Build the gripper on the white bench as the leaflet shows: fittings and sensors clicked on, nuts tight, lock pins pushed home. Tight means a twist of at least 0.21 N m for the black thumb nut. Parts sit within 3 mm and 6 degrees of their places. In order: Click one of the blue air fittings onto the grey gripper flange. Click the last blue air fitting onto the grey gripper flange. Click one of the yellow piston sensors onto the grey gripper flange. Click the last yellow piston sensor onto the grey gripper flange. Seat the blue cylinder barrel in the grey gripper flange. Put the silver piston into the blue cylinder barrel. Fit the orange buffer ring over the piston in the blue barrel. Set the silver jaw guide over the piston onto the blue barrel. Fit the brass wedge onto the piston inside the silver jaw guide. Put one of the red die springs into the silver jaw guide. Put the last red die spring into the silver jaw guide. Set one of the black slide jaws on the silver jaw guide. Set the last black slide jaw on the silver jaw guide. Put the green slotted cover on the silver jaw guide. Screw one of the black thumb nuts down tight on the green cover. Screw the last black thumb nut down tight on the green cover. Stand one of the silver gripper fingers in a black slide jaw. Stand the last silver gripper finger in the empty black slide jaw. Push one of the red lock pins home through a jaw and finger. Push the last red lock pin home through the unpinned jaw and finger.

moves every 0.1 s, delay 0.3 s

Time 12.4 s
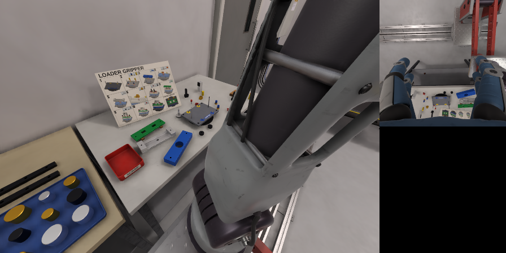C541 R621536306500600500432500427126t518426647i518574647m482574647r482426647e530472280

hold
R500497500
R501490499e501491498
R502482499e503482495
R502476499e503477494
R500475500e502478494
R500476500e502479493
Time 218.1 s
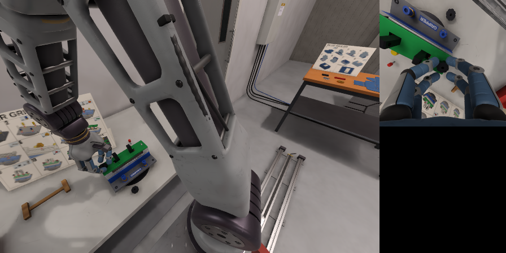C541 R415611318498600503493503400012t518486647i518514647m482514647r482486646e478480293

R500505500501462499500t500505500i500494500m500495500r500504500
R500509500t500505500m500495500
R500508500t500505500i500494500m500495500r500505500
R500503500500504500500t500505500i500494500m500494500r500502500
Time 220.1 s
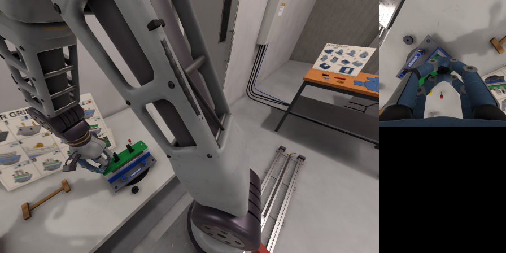C541 R415614318498600503400498507000t520497645i518502645m482504645r482498644e476481294

R502499499498562501500
R502499499498562501500m500456462
R501500499499563502500
R502499499499563502500i500458463
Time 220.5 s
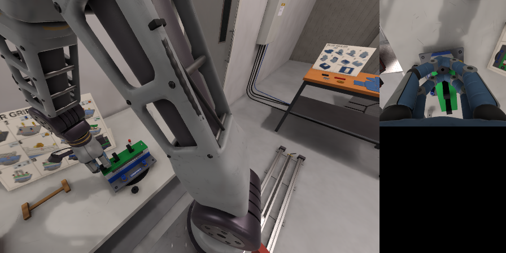C541 R415614318498600503444496583000t521496645i518502645m482505646r482498643e476481293

R502499499499562502500
R501500499498562502500t497531477
R501499499498563502500
R501500499499563502500
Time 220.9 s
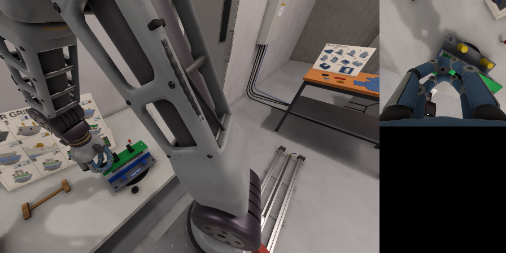C541 R415614318498600503530498595000t521497645i518503645m482505646r482499643e476481293

R502500500499563502500r500538468
R502500499499558502500
R502500499499538501500r500537469
Rm500454460
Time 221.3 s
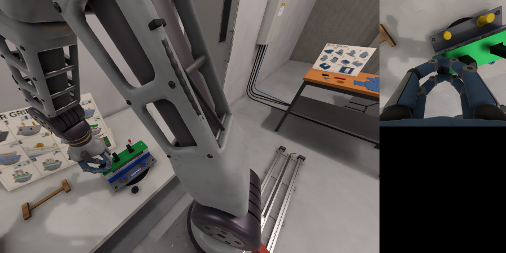C541 R415614318498600503593501537000t521497645i518502645m482506647r482499643e476481293

Ri500460464
hold
Ri500461465m500454461r500536470
Rt497526483i500471477m500463473r500527481
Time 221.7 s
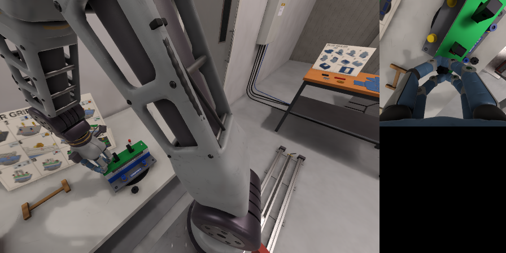C541 R415614319498600503598503483000t521494646i518500644m482507647r482500642e476481293

Rt497509494i500493494m500486491r500505496
Rt498494500i500512502m500505499r500487504
Rt498493500i500516503m500507500r500485504
Ri500519504m500508501r500481505
R501501499500501500500i500521506r500479506
R500502500t499499500i500521506r500480506
Rt499500500i500510503m500501500r500483506
